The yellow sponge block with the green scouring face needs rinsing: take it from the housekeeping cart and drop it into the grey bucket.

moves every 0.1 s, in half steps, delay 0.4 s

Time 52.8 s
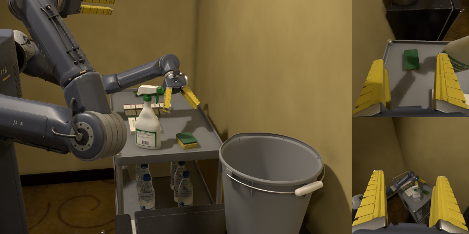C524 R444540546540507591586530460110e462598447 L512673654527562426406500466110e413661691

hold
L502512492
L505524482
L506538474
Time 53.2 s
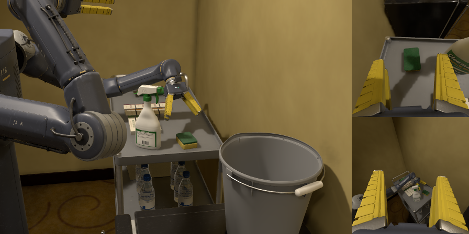C524 R444540546540507591586530460110e462598447 L513678651527564428406500465110e414664688

L508544471
L511550465
L512552463499502502500
L512548468e509522469
L509538473e506520471
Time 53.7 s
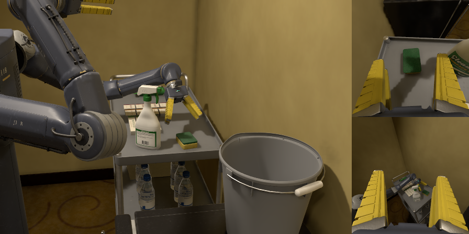C524 R444540545540507591586530460110e462598447 L514683648527564428406500465110e414666686

L506526483
L503518490
L503510495
hold
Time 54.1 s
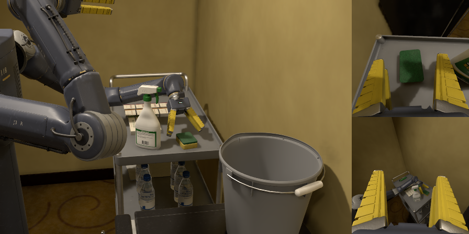C524 R444540546540507591586530460110e462598447 L516693641526564428406499466110e416670679

hold
hold
L500498500500500500460
L500500500500500500460
